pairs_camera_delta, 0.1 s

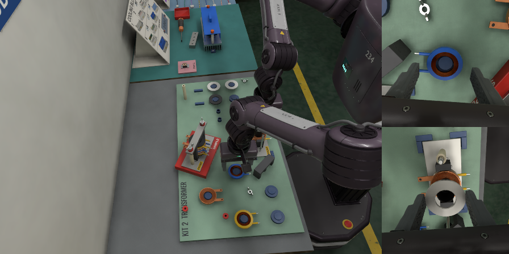R 244 -15 953, 9 61 79, 99 -9 -4, 57. L 156 134 919, 8 61 79, -100 8 4, 73. Base. Camera 1659, -9 -61 -79

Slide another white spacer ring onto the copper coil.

R: position x=+0 y=+9 z=+11 rotation rx=+0.1 ry=+0.0 rz=+0.0 grip=-9 | L: position x=+3 y=+10 z=+12 rotation rx=+0.0 ry=-0.1 rz=-0.2
